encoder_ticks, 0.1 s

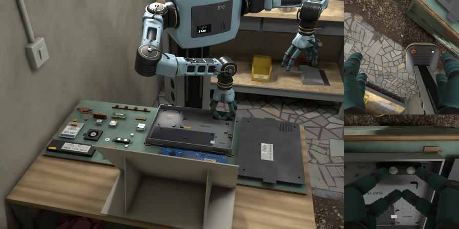R joints 78 32 -98 112 68 -83 27, 417 -80 49, 10 -7 -99, 56 83 0, 39, tips 19 -27 131, 19 29 132, -19 7 126, -19 -7 126. L joints 96 71 -86 121 -84 97 -39, 414 269 219, 0 0 -100, 0 -100 0, 112, tips 19 66 131, 19 -66 131, -19 -66 131, -19 66 131. Torso joints 737. Base. Camera 1407 -665 925, -75 27 -60, 36 93 -3
2934,2414,929,3323,2817,1101,2357,39,19,-27,131,19,29,132,-19,7,126,-19,-7,126,3146,2851,1068,3428,1096,3152,1606,112,19,66,131,19,-66,131,-19,-66,131,-19,66,131,737,0,0,2048

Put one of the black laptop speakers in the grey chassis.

2934,2413,929,3322,2817,1099,2356,24,19,-21,129,19,18,128,-19,18,129,-19,-18,129,3146,2851,1068,3427,1097,3153,1606,112,19,66,131,19,-66,131,-19,-66,131,-19,66,131,737,0,0,2048
